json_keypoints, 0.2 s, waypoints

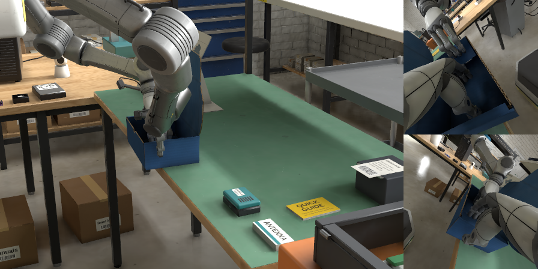R 441 -80 843, 2 20 -98, 13 97 20, 50, tips 13 18 134, 25 84 135, 6 86 136, -11 84 131. L 478 63 798, 0 -1 -100, 4 100 -1, 79, tips 11 -1 134, 25 -98 136, 6 -96 135, -11 -100 132. Base. Camera -53 -1641 1477, 35 87 -35, 93 -38 -2
{"right": {"points": [438.6, -103.4, 960.8, 435.9, -113.7, 836.3, 445.2, -45.6, 850.2], "thumb": [13.3, 18.4, 134.0], "index": [24.6, 83.7, 135.4], "middle": [6.5, 85.7, 135.8], "ring": [-11.1, 84.0, 131.2]}, "left": {"points": [478.6, 63.7, 917.7, 480.1, 112.4, 797.3, 476.6, 13.1, 798.1], "thumb": [10.5, -1.2, 133.9], "index": [25.1, -98.0, 135.7], "middle": [6.2, -95.6, 134.6], "ring": [-11.5, -100.0, 131.7]}, "base": [0.0, 0.0, 0.000]}

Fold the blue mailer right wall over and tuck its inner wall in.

{"right": {"points": [441.2, -91.5, 959.9, 440.5, -106.8, 836.4, 445.1, -41.4, 846.0], "thumb": [13.3, 19.4, 134.0], "index": [24.6, 81.7, 135.4], "middle": [6.5, 81.9, 134.7], "ring": [-11.1, 82.8, 131.2]}, "left": {"points": [477.9, 63.2, 911.9, 478.6, 112.4, 791.9, 476.0, 13.9, 791.9], "thumb": [11.2, -4.3, 134.3], "index": [24.8, -98.0, 135.6], "middle": [6.1, -99.9, 135.7], "ring": [-11.4, -99.6, 131.7]}, "base": [-0.7, 0.5, 0.000]}
